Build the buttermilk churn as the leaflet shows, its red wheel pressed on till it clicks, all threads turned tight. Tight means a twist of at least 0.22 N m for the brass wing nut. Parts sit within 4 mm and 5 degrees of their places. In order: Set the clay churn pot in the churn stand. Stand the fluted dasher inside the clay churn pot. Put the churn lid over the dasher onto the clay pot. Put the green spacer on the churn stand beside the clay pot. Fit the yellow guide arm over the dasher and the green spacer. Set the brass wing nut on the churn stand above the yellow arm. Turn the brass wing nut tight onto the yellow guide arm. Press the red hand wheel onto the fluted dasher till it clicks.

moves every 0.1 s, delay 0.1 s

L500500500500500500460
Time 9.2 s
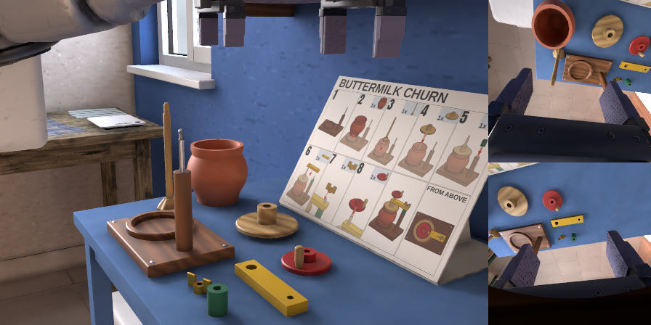C514 R540512431500600500549500413094e540477350 L491512512500600500549500413094e423477555

L497502500500500500460
L491506501500500500460
L482515503501500501500
L475525506502500501460
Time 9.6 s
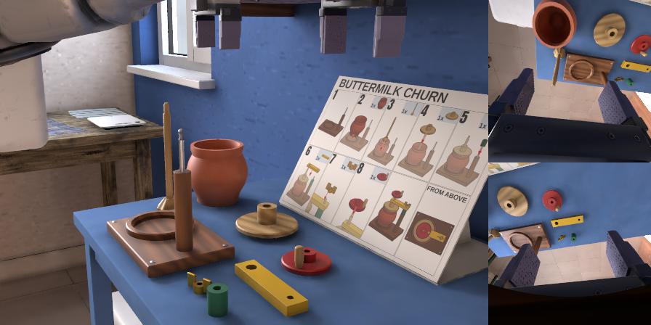C514 R540512431500600500549500413094e540477350 L488514512500600500549500413086e421478556

L473533511503500501460
L476539516503500502467
L483542520504500503500
L492543524506500504500
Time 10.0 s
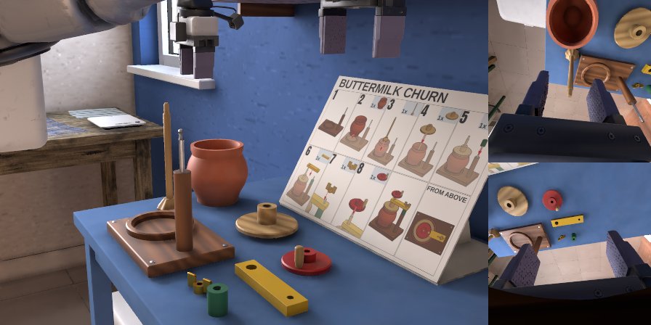C514 R540512431500600500549500413094e540477350 L477529518497600505549505413050e411485560

L501543526506500503500e498513501
L508543526505500503500
L512540525504500502500
L514537522502500501500
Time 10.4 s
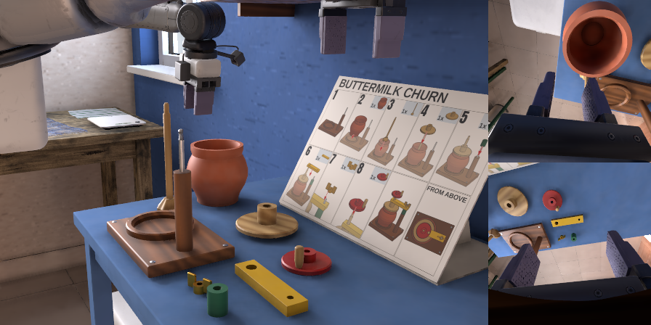C514 R540512431500600500549500413094e540477350 L478548529492599513549515414040e410492561

L511529516
L505519509501500500500
L502511504
hold
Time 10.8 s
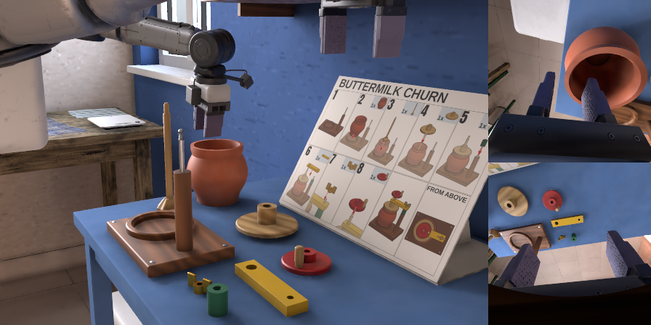C514 R540512431500600500549500413094e540477350 L482560535491599514549517414040e412498560

hold
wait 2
L499504500
L499509501
L499517502
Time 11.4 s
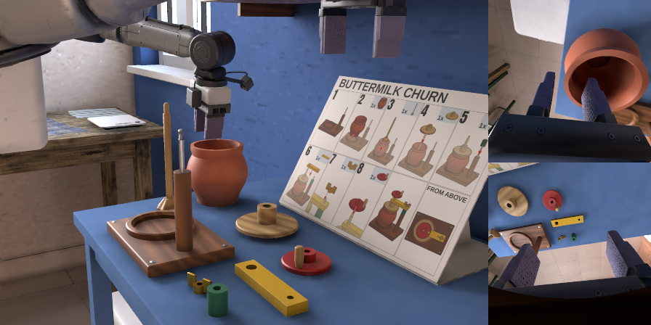C514 R540512431500600500549500413094e540477350 L482561535492599514549517414040e412499560

L498523503
L498525504
L498524504e501508499
L499519503e502505499
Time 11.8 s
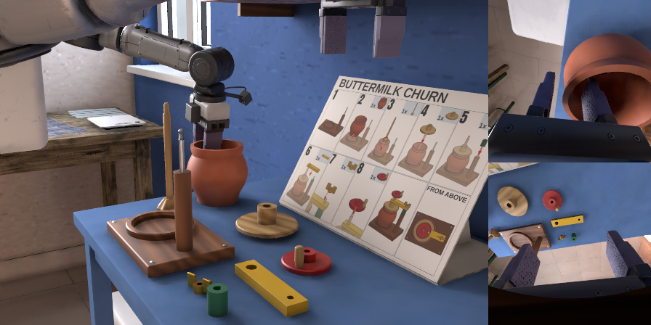C514 R540512431500600500549500413094e540477350 L481570536492599514549517414040e412503560

L499512501
L499505501
hold
hold
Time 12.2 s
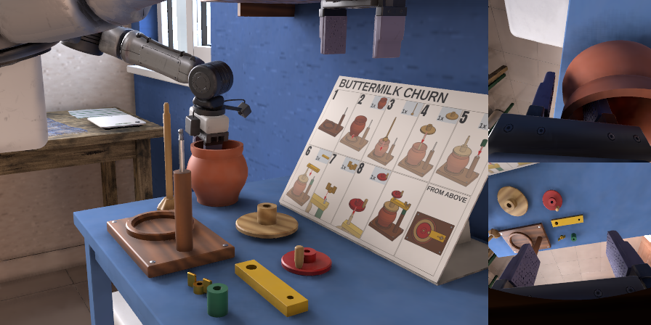C514 R540512431500600500549500413094e540477350 L481576537492599514549517414040e413505560

L500500500500500500460
hold
hold
hold
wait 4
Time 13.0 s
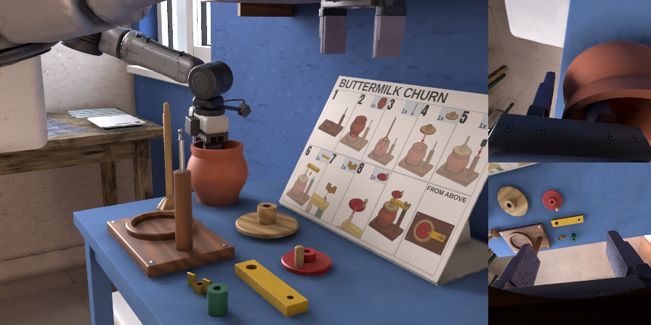C514 R540512431500600500549500413094e540477350 L481576537492599514549517414036e413505560

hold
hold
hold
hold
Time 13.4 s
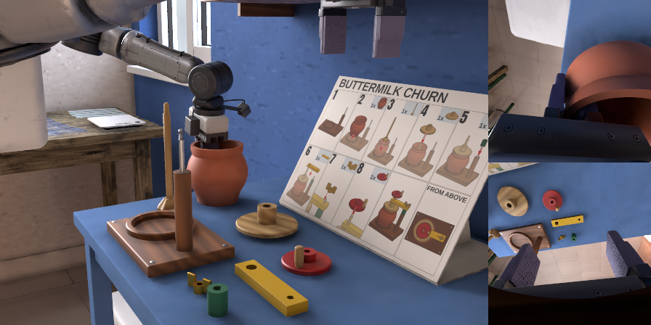C514 R540512431500600500549500413094e540477350 L481576537491599515549517414015e413505560

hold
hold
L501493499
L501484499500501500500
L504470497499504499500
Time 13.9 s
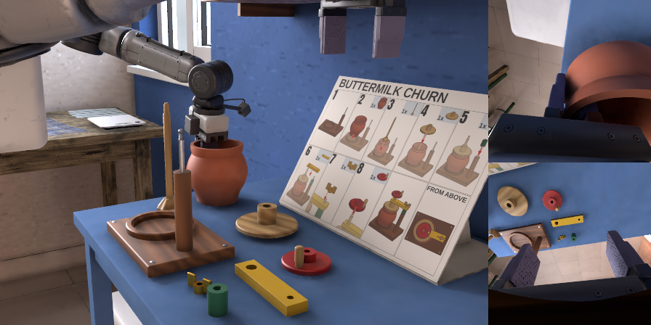C514 R540512431500600500549500413094e540477350 L481574537491598515548518414015e413504560

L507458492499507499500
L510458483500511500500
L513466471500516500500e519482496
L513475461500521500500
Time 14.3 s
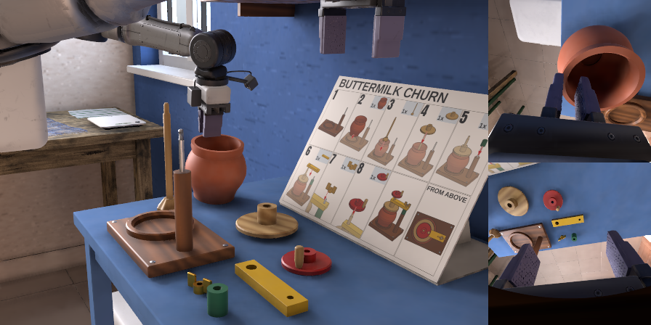C514 R540512431500600500549500413094e540477350 L484558531494599516536517408018e414498560

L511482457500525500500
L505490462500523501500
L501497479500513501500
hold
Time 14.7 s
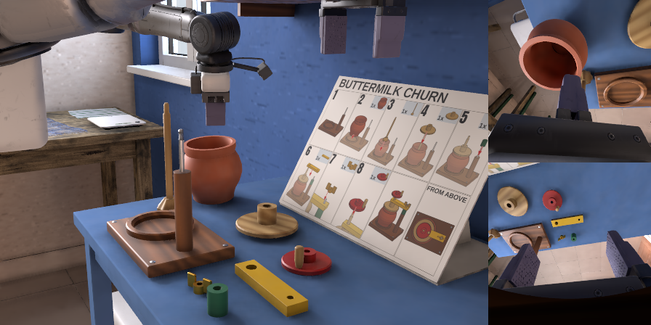C514 R540512431500600500549500413094e540477350 L488551515499598518504518402000e424494557

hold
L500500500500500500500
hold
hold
